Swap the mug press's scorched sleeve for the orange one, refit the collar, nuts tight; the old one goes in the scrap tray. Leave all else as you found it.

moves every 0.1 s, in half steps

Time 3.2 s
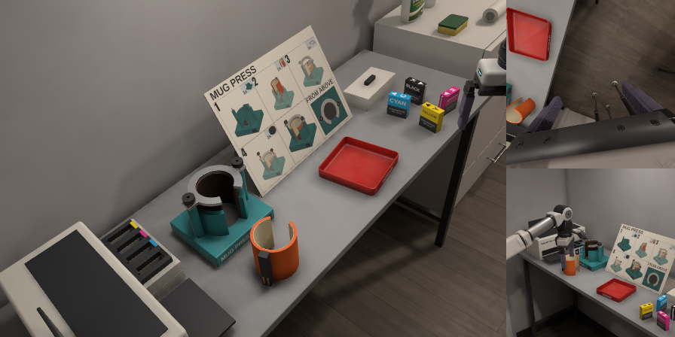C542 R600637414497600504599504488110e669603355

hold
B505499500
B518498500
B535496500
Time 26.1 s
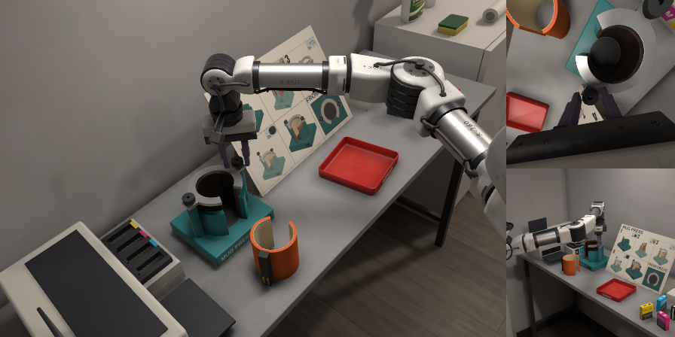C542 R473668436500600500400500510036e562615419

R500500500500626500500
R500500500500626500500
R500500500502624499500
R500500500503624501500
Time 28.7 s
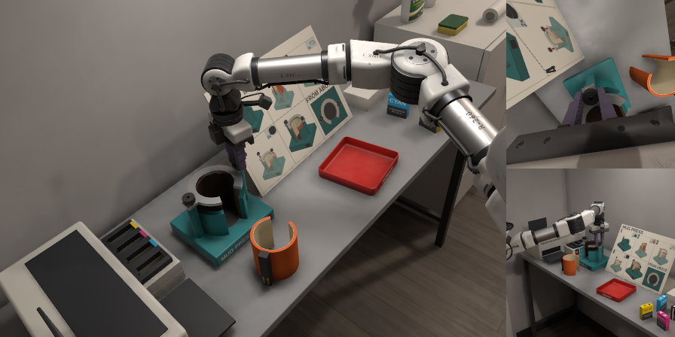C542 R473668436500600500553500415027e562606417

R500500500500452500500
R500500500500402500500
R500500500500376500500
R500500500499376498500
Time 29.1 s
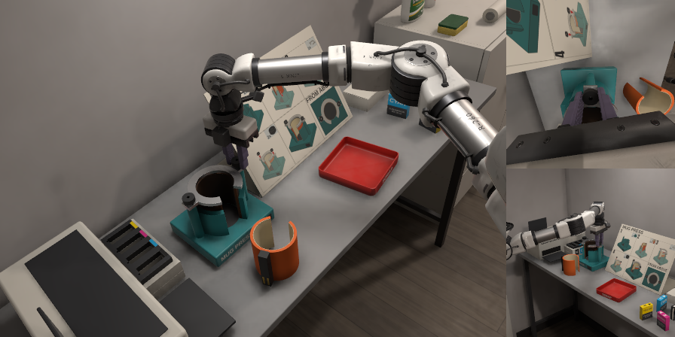C542 R473668436500600500589500454027e563608417

R500500500499374498500
R500500500499374498500
R500500500499374498500
R500500500499376498500
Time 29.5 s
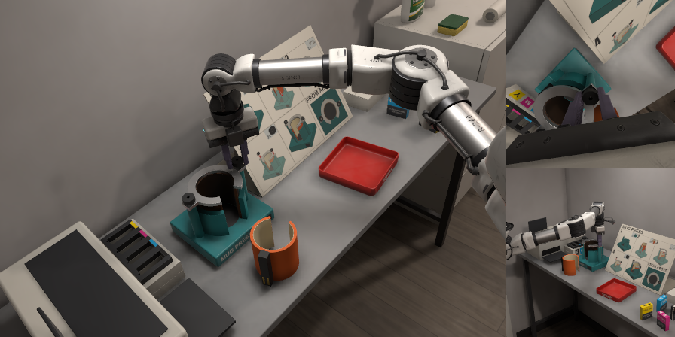C542 R473668436500600500592500539027e563610418

R500500500499376498500
R500500500499374498500
R500500500499374498500
R500500500499374498500
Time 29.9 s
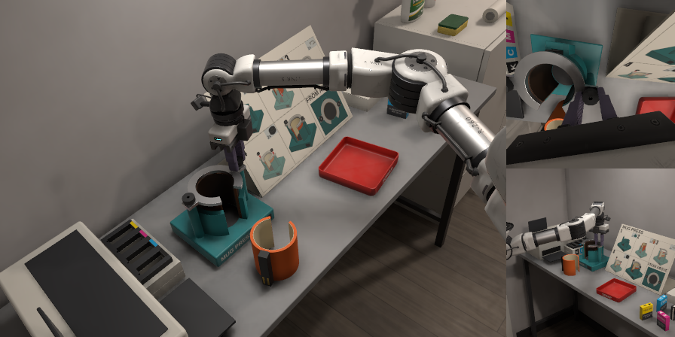C542 R473668436499600500530500596027e563612418

R500500500499376498500
R500500500499374498500
R500500500499374498500
R500500500499374498500
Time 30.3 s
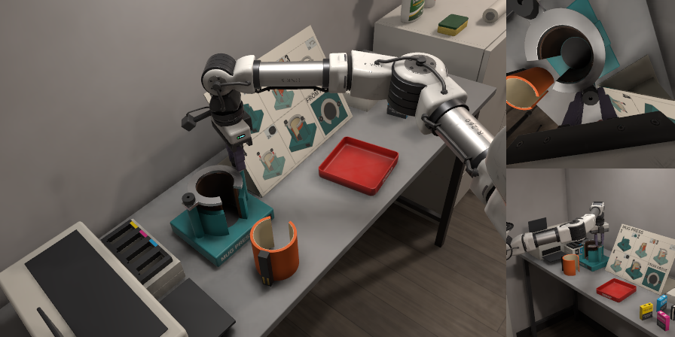C542 R473668436500600500446500584027e563614418

R500500500499376498500
R500500500499376498500
R500500500499374498500
R500500500499374498500
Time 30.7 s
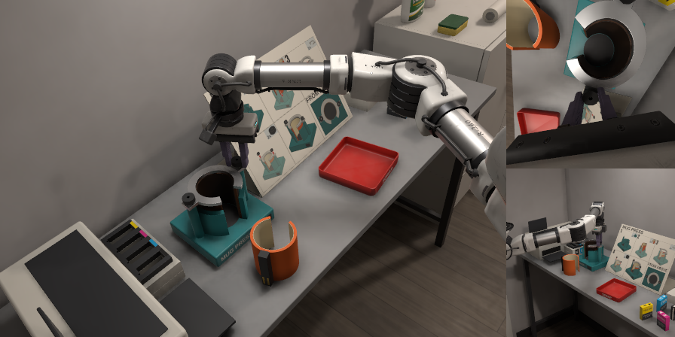C542 R473668436499600500401499513027e563615419

R500500500499374498500
R500500500501376497500
R500500500501374497500
R500500500501382497510
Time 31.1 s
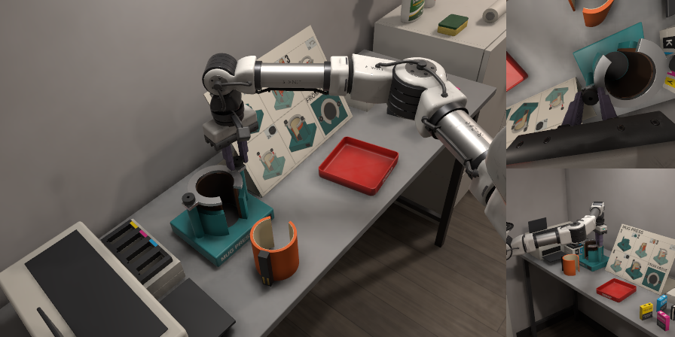C542 R474667436499600500426499432027e563616419

R500500500501422497509
hold
hold
hold
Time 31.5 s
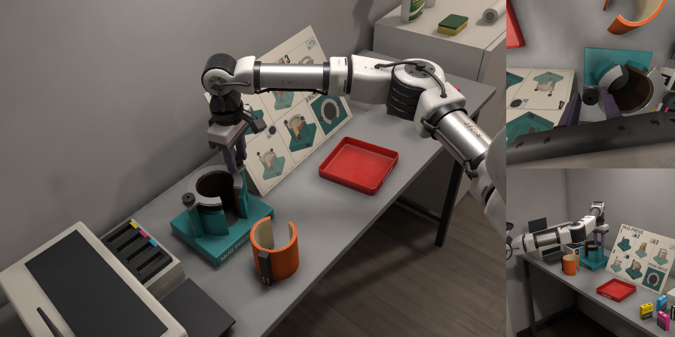C542 R473668436500600500454500411036e563616419

hold
hold
hold
R500500500500548500500
R500500500500596500500
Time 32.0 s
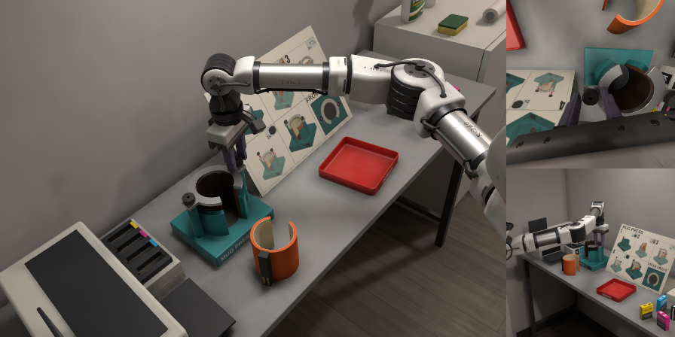C542 R474668436500600500445500417036e562616419

R500500500501622502500
R500500500501624502500e498500501
R500500500500626500500
R500500500500626500500
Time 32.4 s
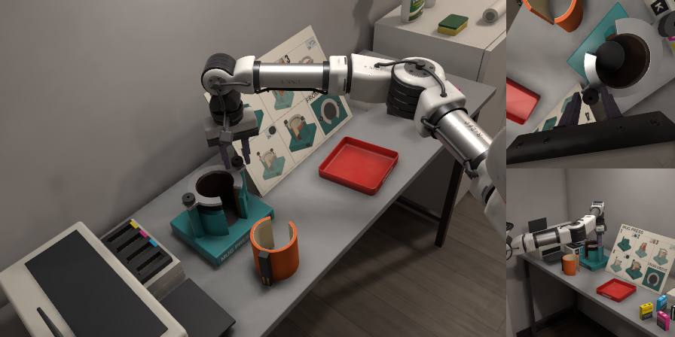C542 R473667436500600500401500488036e562616419

R500500500501626502500
R500500500503626501500
R501500502500624500500
R500500500500624500500
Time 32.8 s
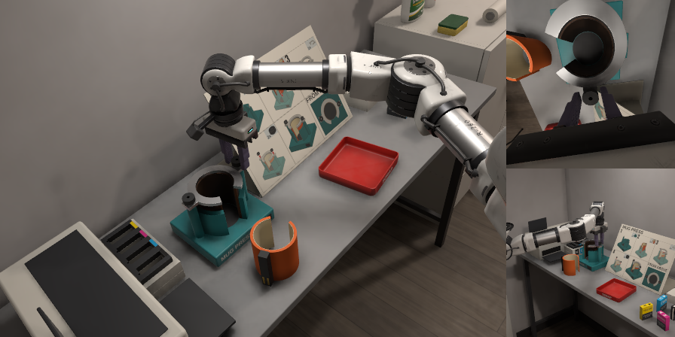C542 R473667436500600500427500568036e562614418

R500500500501626502500
R500500500503626501500
R500500500501624502500
R500500500500624500500
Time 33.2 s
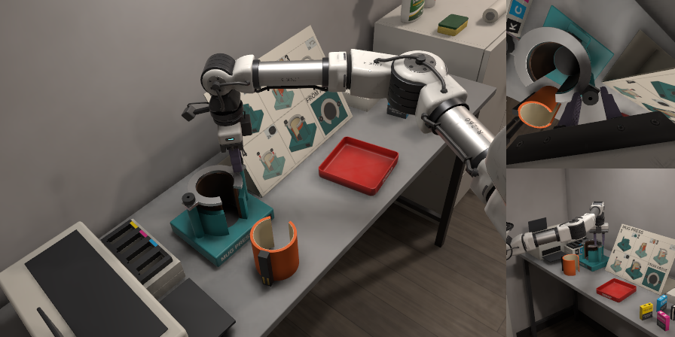C542 R473667436500600500505500600036e562612418

R500500500500626500500e502498499
R500500500500626500500
R500500500503626501500
R501500502503624501500
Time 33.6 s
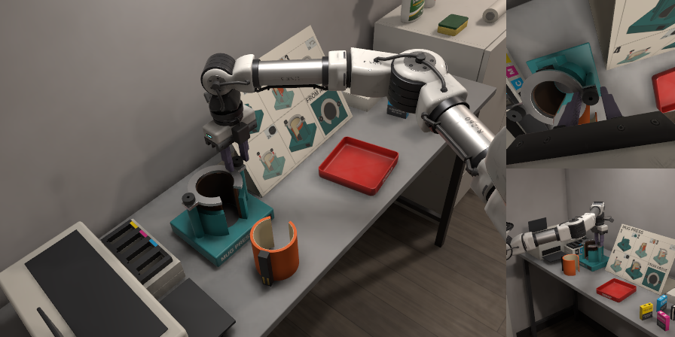C542 R474668436500600500580500560036e562611418

R500500500501624502500
R500500500500626500500
R500500500500626500500
R500498500501624502500
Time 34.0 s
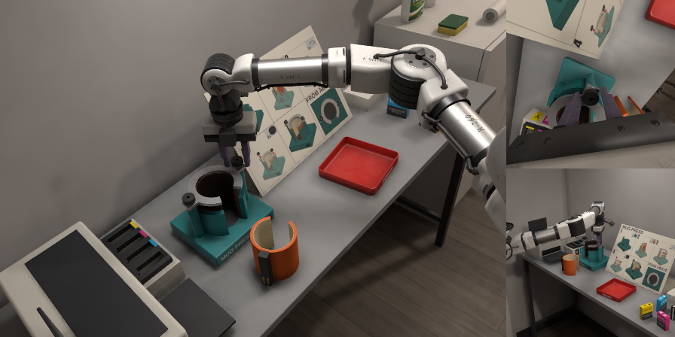C542 R473668436500600500597500477036e562609417

R500500500501624502500
R500500500500618500464
R500500500500578500500
R500500500500532500500
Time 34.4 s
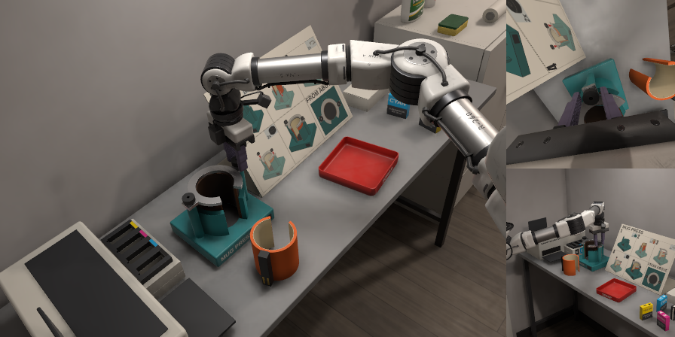C542 R473668436500600500555500417036e562606417

hold
hold
hold
hold
hold
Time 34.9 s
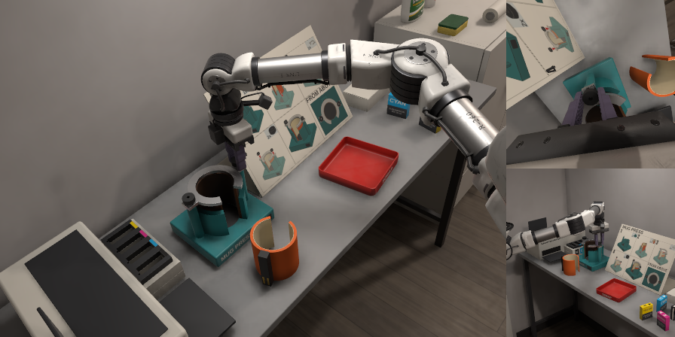C542 R473668436500600500553500416027e562606417

R500500500500452500500
R500500500500404500500
R500500500499376498500
R500498500499374498500
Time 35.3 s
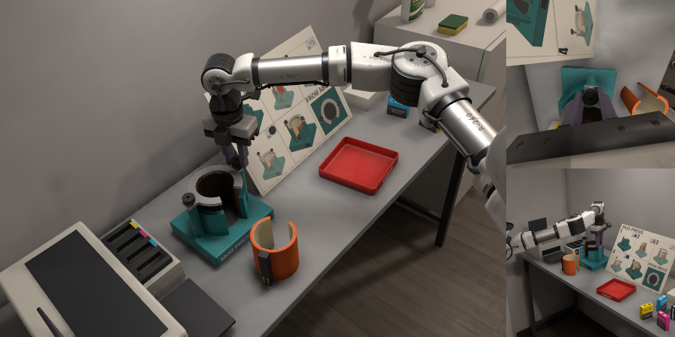C542 R473667436500600500593500464027e562608417

R500498500499374498500
R500498500499376498500
R500498500499376498500
R500498500499374498500
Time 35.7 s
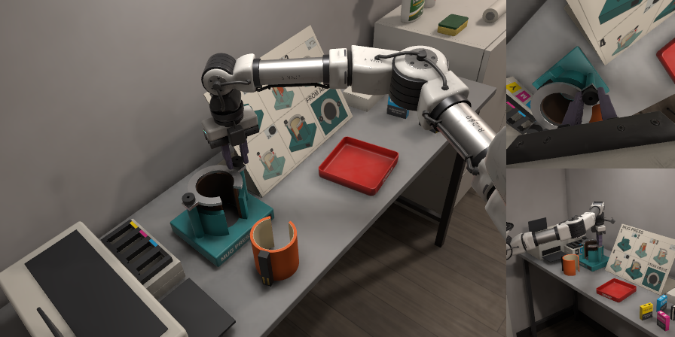C542 R473667436499600500588500548027e563610418

R500498500499374498500
R500498500499374498500
R500498500499376498500
R500496500499376498500
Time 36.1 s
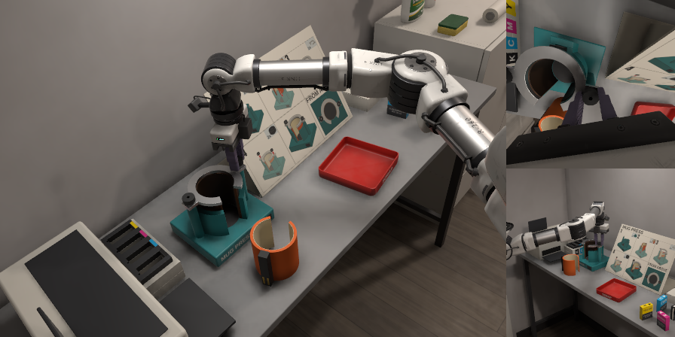C542 R473667436500600500519500598027e563612418

R500496500499374498500
R500496500499374498500
R500496500500374500500
R500496500500374500500
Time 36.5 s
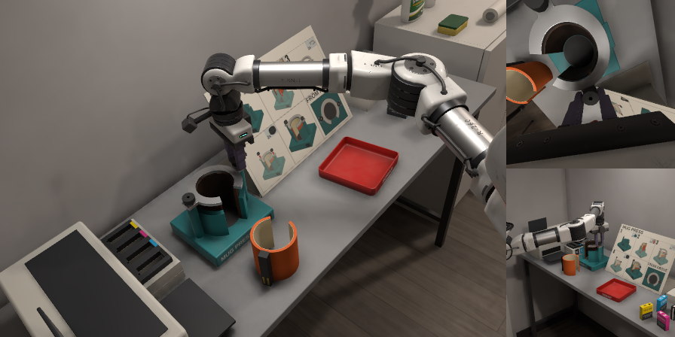C542 R473667436500600500437500578027e563614418

R500496500499374498500
R500496500499376498500
R500496500499376498500
R500496500499374498500
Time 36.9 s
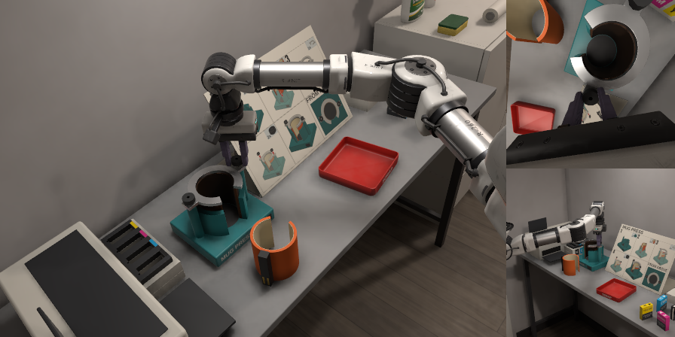C542 R473667436500600500400500502027e563615419

R500498500499374498500
R500500500499374498500
R500500500499376498500
R500500500499384498500
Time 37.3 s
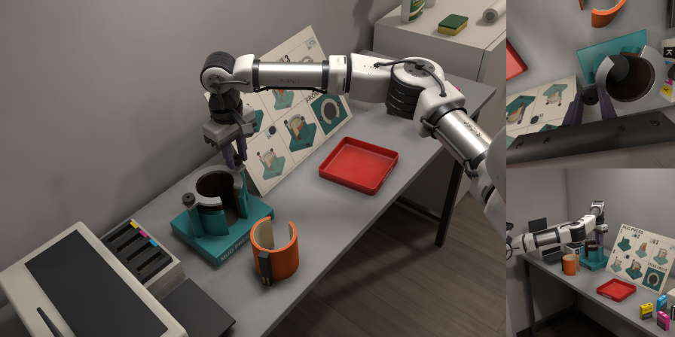C542 R473667436500600500434500425027e562616418

R500500500500424500500
R500500500500468500500
hold
hold
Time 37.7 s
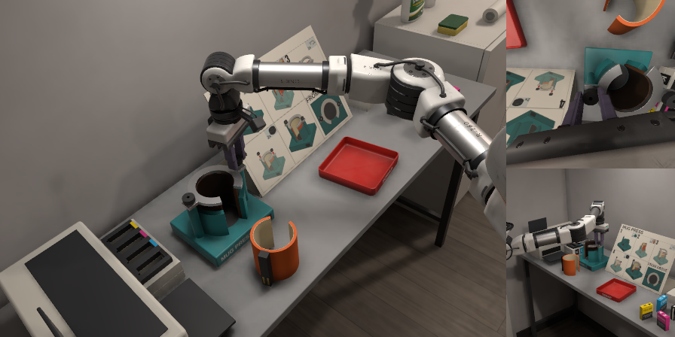C542 R473667436500600500453500412027e562616419

R502478499
R507458496500508500500
R525456484500538500500
R548476471500572500500
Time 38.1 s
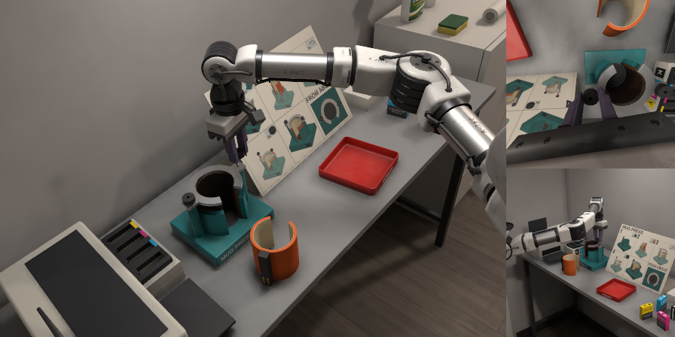C542 R477660434500600500439501421027e564613419

R568488461500598500500e576492515
R576494456500610500500e582494513
R579496453500616500500
R579498453500618500500
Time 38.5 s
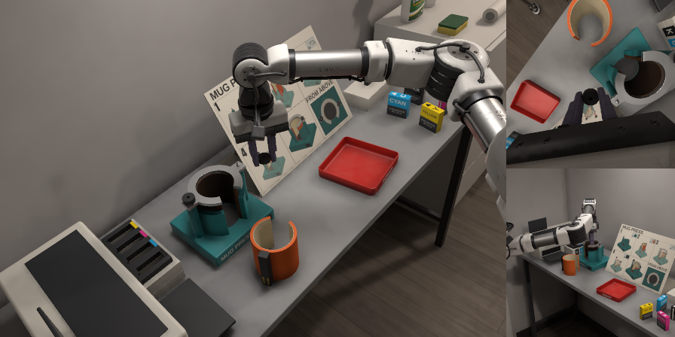C542 R492659426500600501401500485027e580610421

R581498452498618501500
R579498453498616501500
R577502453498616501500
R575512454500618500500
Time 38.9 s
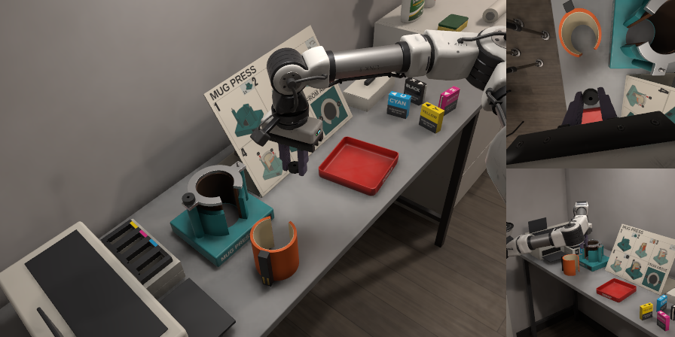C542 R508659416499600501421499561027e597606420

R571538459500618500500
R563564464499612498500
R541594476499596498500
R522616486500576500500
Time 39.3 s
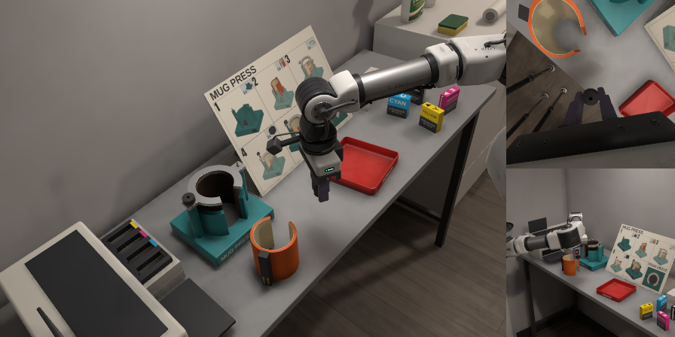C542 R518673410501600500482500598027e608605418

R508630495500560500500
R503628498501550502500
R500614500501542502500
R500592500501534502500e488554508
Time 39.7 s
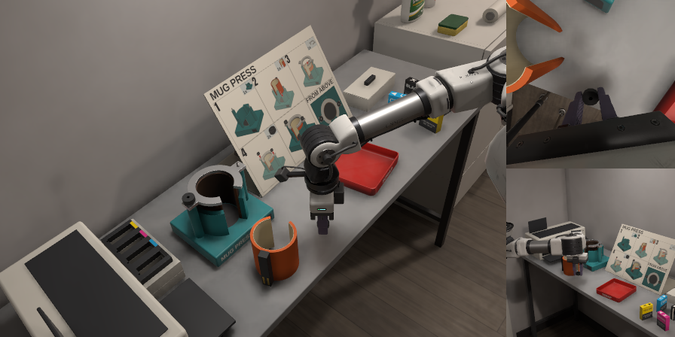C542 R519698410500600500515500599027e606616420

R500564500500520500500
R500540500500508500513
R501518502
R500506500
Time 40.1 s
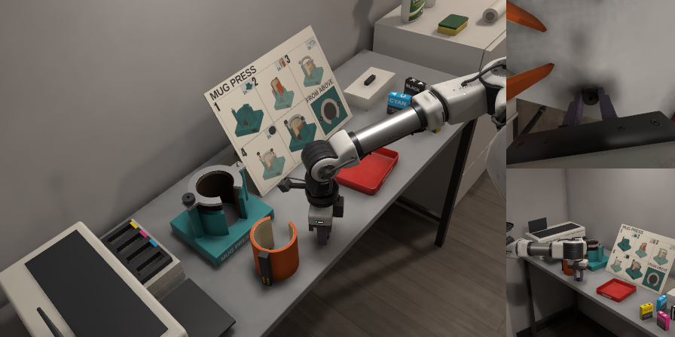C542 R519705410500600500522500598032e605622421

hold
hold
hold
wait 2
R500476500500512500500
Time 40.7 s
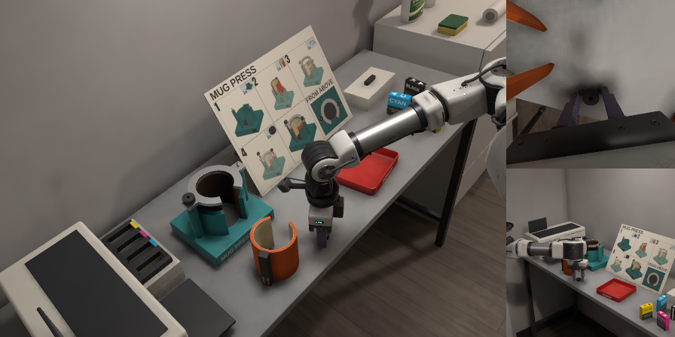C542 R519705410500600500522500598040e605622421

R500448500500526500500
R498414501502544499500
R500392500502556499500
R500376500500562500500
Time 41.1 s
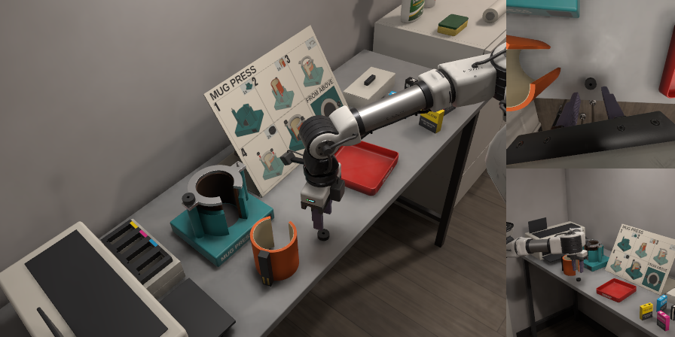C542 R519687410500600501552499586040e607613420

R498374501500566500500
R487376501500574500500
R469384501500582500500
R433406500500590500500e439468501
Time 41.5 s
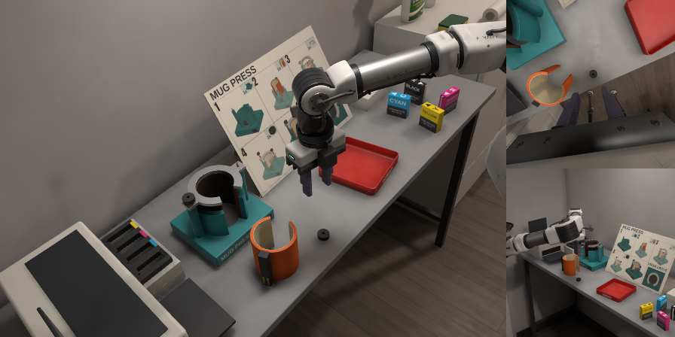C542 R515663410500600500588500548040e607599416

R403436501500596500500e406486509
R382470502500596500500e383488507
R373490503502590499500e373500503
R371500500502586499500e371520500
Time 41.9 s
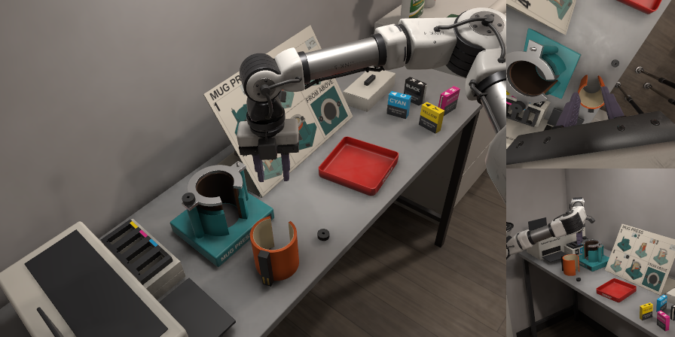C542 R491656410500600500599500485040e585596418

R371506500501586502500e372518490
R371506503501586502500e378506477
R371504503503586501500e376504466
R373504503503584501500
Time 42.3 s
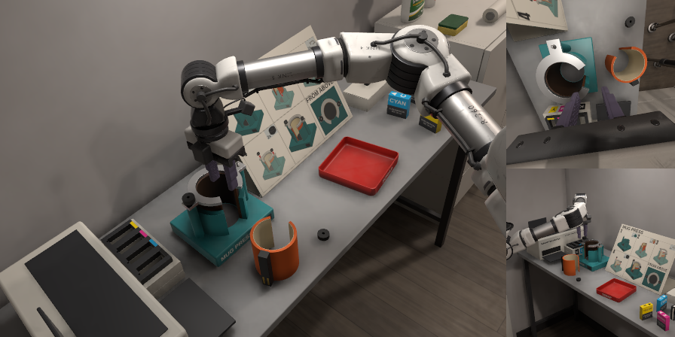C542 R466657410501600499573499431040e559599414

R381504503504578502500
R406504501502562503500
R435504502501544502500
R466504503501524502500
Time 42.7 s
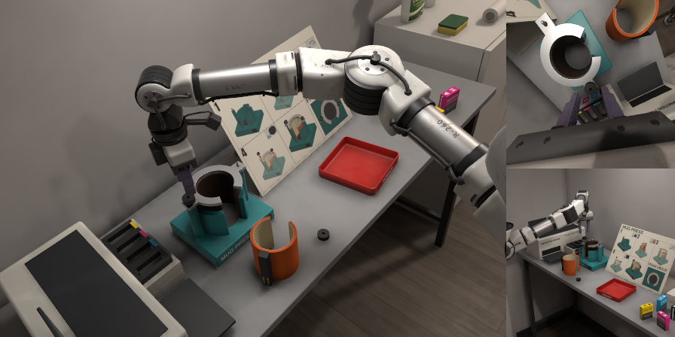C542 R449657410501600499540499409040e540601405

hold
R498502501
hold
hold
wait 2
